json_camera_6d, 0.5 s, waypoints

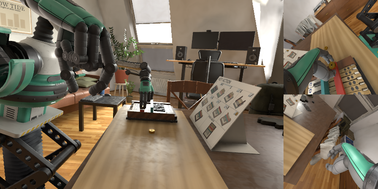R -90 -15 293, -4 98 20, 99 7 -13, 22, tips 15 28 124, 24 65 125, 6 65 125, -10 40 66, -22 39 59. L 3 60 1014, -6 98 21, -8 -21 97, 29, tips 15 -25 124, 24 -69 125, 6 -69 125, -10 -42 57, -22 -41 52. Base. Camera 352, 5 -98 -20
{"right": {"position": [-0.090, -0.015, 0.293], "rotation": [0.144, -0.190, 0.971, 0.989, 0.071, -0.133], "gripper": 0.022, "thumb": [0.015, 0.028, 0.124], "index": [0.024, 0.065, 0.125], "middle": [0.006, 0.065, 0.125], "ring": [-0.010, 0.040, 0.066], "little": [-0.022, 0.039, 0.059]}, "left": {"position": [0.003, 0.060, 1.014], "rotation": [-0.995, -0.043, -0.090, -0.079, -0.209, 0.975], "gripper": 0.029, "thumb": [0.015, -0.025, 0.124], "index": [0.024, -0.069, 0.125], "middle": [0.006, -0.069, 0.125], "ring": [-0.010, -0.042, 0.057], "little": [-0.022, -0.041, 0.052]}, "base": [0.000, 0.000, 0.000]}

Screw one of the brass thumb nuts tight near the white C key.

{"right": {"position": [-0.089, -0.014, 0.293], "rotation": [0.144, -0.190, 0.971, 0.989, 0.071, -0.133], "gripper": 0.022, "thumb": [0.014, 0.028, 0.124], "index": [0.024, 0.065, 0.125], "middle": [0.006, 0.065, 0.125], "ring": [-0.010, 0.040, 0.066], "little": [-0.021, 0.039, 0.059]}, "left": {"position": [0.002, 0.062, 1.012], "rotation": [-0.489, 0.146, -0.860, -0.871, -0.141, 0.471], "gripper": 0.030, "thumb": [0.015, -0.024, 0.124], "index": [0.024, -0.069, 0.125], "middle": [0.006, -0.069, 0.125], "ring": [-0.010, -0.041, 0.064], "little": [-0.021, -0.040, 0.058]}, "base": [0.000, 0.000, 0.000]}
